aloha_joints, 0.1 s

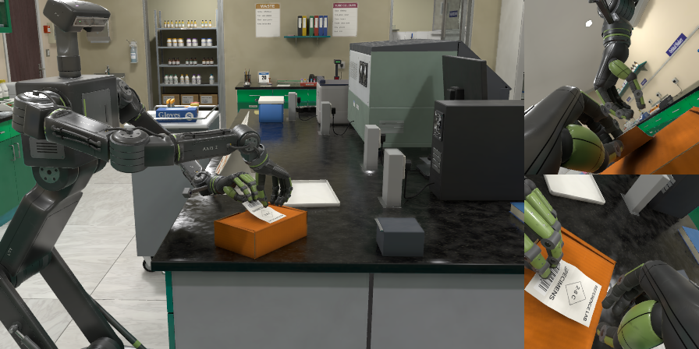R joints 77 18 -77 61 86 -55 -18, 620 -21 141, 0 1 -100, 56 83 1, 17, tips 15 31 124, 21 62 125, 4 63 125, -13 63 121, -27 66 109. L joints 31 38 -65 100 -78 -27 119, 545 52 118, 76 -41 -50, -40 31 -86, 0, tips 15 -41 123, 22 -52 125, 4 -52 124, -12 -48 121, -28 -51 109. Torso joints 442. Base. Camera 928 -1479 600, -21 95 -25, 98 22 -1
[0.547, 0.670, -1.133, 1.738, -1.361, -0.480, 2.079, 0.00, 0.015, -0.041, 0.123, 0.022, -0.052, 0.125, 0.004, -0.052, 0.124, -0.012, -0.048, 0.121, -0.028, -0.051, 0.109, 1.337, 0.310, -1.344, 1.058, 1.502, -0.965, -0.318, 0.18, 0.015, 0.031, 0.124, 0.021, 0.062, 0.125, 0.004, 0.063, 0.125, -0.013, 0.063, 0.121, -0.027, 0.066, 0.109, 0.442, 0.000, 0.000, 0.000]

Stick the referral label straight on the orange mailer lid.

[0.536, 0.668, -1.135, 1.725, -1.400, -0.484, 2.112, 0.00, 0.014, -0.050, 0.120, 0.021, -0.048, 0.123, 0.004, -0.048, 0.122, -0.012, -0.048, 0.121, -0.028, -0.051, 0.109, 1.331, 0.272, -1.344, 1.028, 1.491, -0.952, -0.323, 0.18, 0.015, 0.030, 0.124, 0.021, 0.062, 0.125, 0.004, 0.063, 0.125, -0.013, 0.063, 0.121, -0.027, 0.065, 0.109, 0.442, 0.000, 0.000, 0.000]
